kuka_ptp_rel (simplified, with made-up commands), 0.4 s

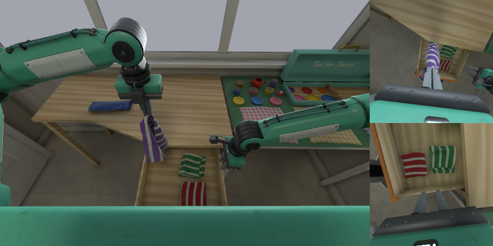R joints 93 47 -124 133 70 -54 -1, 372 -157 810, -3 20 -98, 100 0 -3, 25. L joints 92 37 -77 123 99 -101 87, 443 116 1050, 0 0 -100, 0 -100 0, 2. Torso joints 611. Base. Head 0 52. Camera 130 -1 1394, 61 0 -79, 0 -100 0

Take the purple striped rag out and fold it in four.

R: PTP_REL {A1 0.01, A2 0.41, A3 0.33, A4 -0.32, A5 0.75, A6 1.00, A7 -1.04}
R: GRIP(28.2)
L: PTP_REL {A1 -0.27, A2 0.08, A3 0.34, A4 -0.02, A5 -0.03, A6 -0.27, A7 -4.80}
